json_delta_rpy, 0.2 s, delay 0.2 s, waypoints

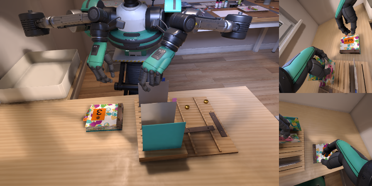R 458 -36 199, -15 29 -95, 89 -39 -26, 11, tips 15 34 124, 23 60 125, 7 60 125, -10 40 66, -22 40 59. L 512 129 211, 0 -1 -100, -71 71 -1, 27, tips 15 -25 125, 24 -68 125, 6 -68 125, -10 -40 66, -21 -39 60. Base. Camera 990 154 570, -76 -11 -64, -12 99 -3

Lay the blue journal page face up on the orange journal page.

{"right": {"position": {"x": -12.6, "y": 56.4, "z": 16.7}, "rotation": {"roll": -7.2, "pitch": -8.1, "yaw": 15.8}, "thumb": {"thumb_x": 0.0, "thumb_y": -0.4, "thumb_z": 0.0}, "index": {"index_x": 0.0, "index_y": 0.1, "index_z": 0.0}, "middle": {"middle_x": 0.0, "middle_y": -0.3, "middle_z": 0.3}, "ring": {"ring_x": 0.0, "ring_y": -0.1, "ring_z": 0.0}, "little": {"little_x": 0.1, "little_y": 0.0, "little_z": 0.1}}, "left": {"position": {"x": 9.2, "y": 92.9, "z": 0.3}, "rotation": {"roll": 0.1, "pitch": -0.1, "yaw": 17.7}, "grip": 0.28, "thumb": {"thumb_x": -0.2, "thumb_y": -0.1, "thumb_z": 0.0}, "index": {"index_x": 1.0, "index_y": 0.3, "index_z": 0.0}, "middle": {"middle_x": 0.0, "middle_y": 0.5, "middle_z": 0.1}, "ring": {"ring_x": -0.1, "ring_y": -0.2, "ring_z": -0.9}, "little": {"little_x": -0.7, "little_y": 0.1, "little_z": -0.9}}, "base": {"forward": -0.2, "left": 0.3, "turn_left": 0.0}}
